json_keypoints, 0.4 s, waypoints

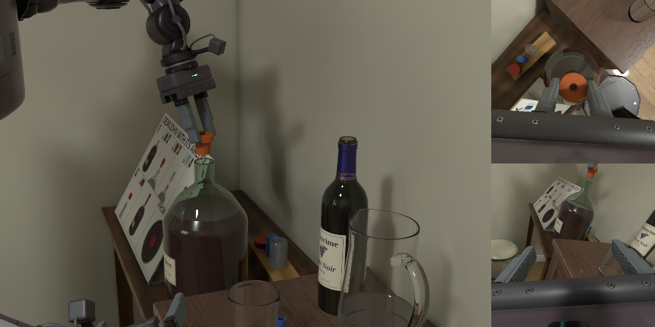R 364 -184 207, 7 100 -7, 91 -3 41, 110. L 411 216 354, 30 -16 -94, -49 -87 0, 39. Base. Camera 538 -971 697, -4 95 -32, 100 4 0
{"right": {"points": [356.4, -303.6, 215.4, 305.2, -182.1, 180.2, 423.6, -186.2, 233.8]}, "left": {"points": [375.2, 235.8, 467.2, 396.3, 190.6, 354.2, 424.9, 241.8, 354.2]}, "base": [0.0, 0.0, 0.000]}

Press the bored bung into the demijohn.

{"right": {"points": [355.9, -303.4, 215.7, 304.7, -182.0, 180.3, 422.9, -186.0, 234.2]}, "left": {"points": [376.3, 234.3, 448.8, 400.1, 193.2, 335.9, 424.0, 235.9, 336.0]}, "base": [-0.1, 0.0, 0.000]}
